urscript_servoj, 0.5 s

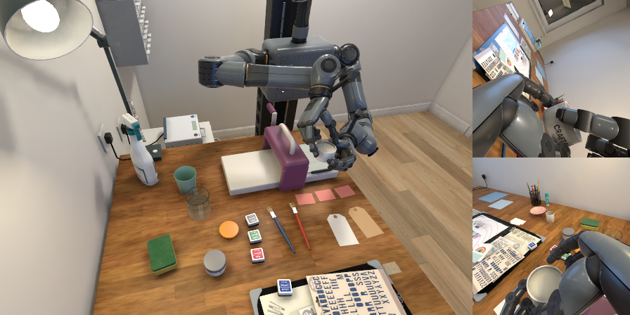R joints 90 68 -72 122 57 -98 156, 620 -151 989, 57 25 -78, 32 -95 -8, 45, tips 17 5 124, 27 88 126, 6 44 74, -13 40 67. L joints 36 13 -26 87 -121 20 -103, 629 -145 958, 11 -97 20, -98 -8 15, 33, tips 17 -11 123, 26 -76 125, 6 -45 64, -14 -43 57. Torso joints 463. Camera 1111 -514 1446, -73 16 -67, 22 98 0
servoj([1.5670, 1.1831, -1.2591, 2.1241, 1.0013, -1.7175, 2.7235]) # right
rq_move(135) # right
set_thumb([0.017, 0.005, 0.124]) # right
set_index([0.027, 0.088, 0.126]) # right
set_middle([0.006, 0.044, 0.074]) # right
set_ring([-0.013, 0.040, 0.067]) # right
servoj([0.6318, 0.2283, -0.4455, 1.5130, -2.1102, 0.3412, -1.8063]) # left
rq_move(168) # left
set_thumb([0.017, -0.011, 0.123]) # left
set_index([0.026, -0.076, 0.125]) # left
set_middle([0.006, -0.045, 0.064]) # left
set_ring([-0.014, -0.043, 0.057]) # left
set_torso([0.463])

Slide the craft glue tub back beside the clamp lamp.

servoj([1.5573, 1.1817, -1.2643, 2.1285, 0.9909, -1.7138, 2.7307]) # right
rq_move(151) # right
set_thumb([0.017, 0.009, 0.124]) # right
set_index([0.027, 0.084, 0.125]) # right
set_middle([0.006, 0.044, 0.075]) # right
servoj([0.6315, 0.2281, -0.4451, 1.5138, -2.1110, 0.3416, -1.8058]) # left
rq_move(209) # left
set_thumb([0.023, -0.046, 0.115]) # left
set_index([0.023, -0.042, 0.114]) # left
set_ring([-0.013, -0.043, 0.057]) # left
